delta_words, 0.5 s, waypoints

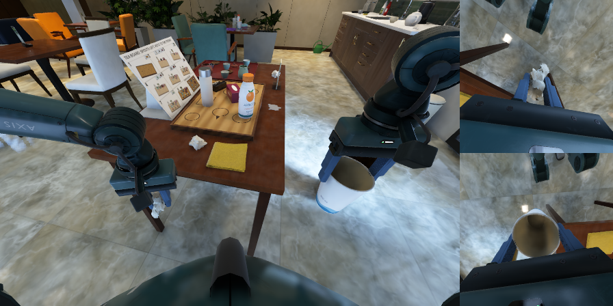R 232 264 217, 0 100 0, -100 0 8, 77. L -169 364 220, -1 100 1, -99 0 -17, 26. Base. Head 0 43. Camera 1179, 0 68 73, 100 0 0

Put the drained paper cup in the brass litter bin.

R away 1 tipaway 0 close 1 L left 1 down 1 away 1 tipright 1 close 5 B498468430 E499500
